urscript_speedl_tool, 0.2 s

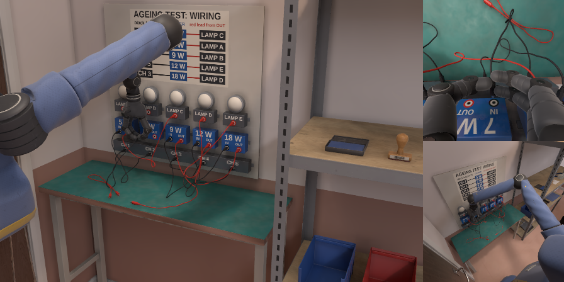R -326 624 1892, 3 100 6, -86 0 51, 0, tips 0 -14 159, 15 4 160, -15 12 161. Base. Camera 817, 0 32 95, 100 0 0

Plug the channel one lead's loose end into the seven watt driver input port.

speedl(in_tool([-0.035, 0.008, 0.005, -0.01, 0.00, -0.07]), a=5)
rq_move(255)
set_thumb([0.000, 0.000, 0.000])
set_index([0.000, 0.000, 0.000])
set_middle([0.000, 0.000, 0.000])
set_base([0.000, 0.000, 0.00])
